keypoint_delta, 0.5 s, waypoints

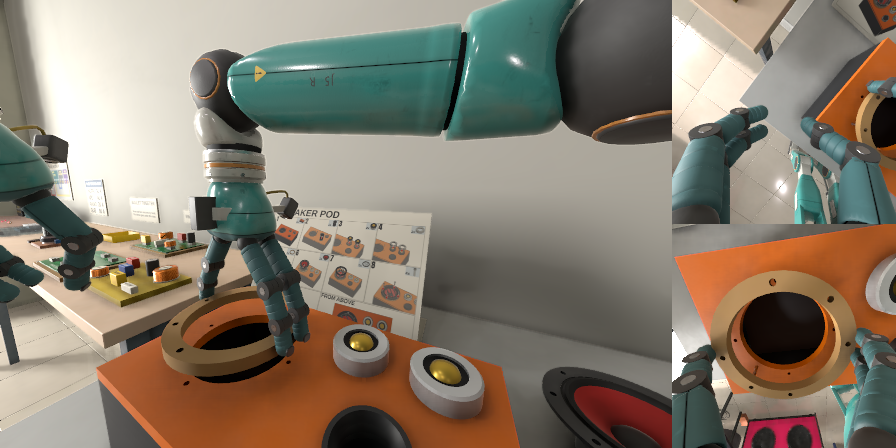R -107 139 241, -1 100 -1, 84 0 -54, 126, tips 0 -81 142, 12 79 143, -12 78 144. L -297 89 217, -4 95 30, 99 0 13, 35, tips 0 27 146, 12 -25 147, -12 -25 147. Base. Camera 293, 0 15 99, 100 0 0

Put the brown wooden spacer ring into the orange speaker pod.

R502503504500499499498499495t500507503i500495502m500492503 L500500500504500500495500499t500500500i500499500m500500500 B500500500
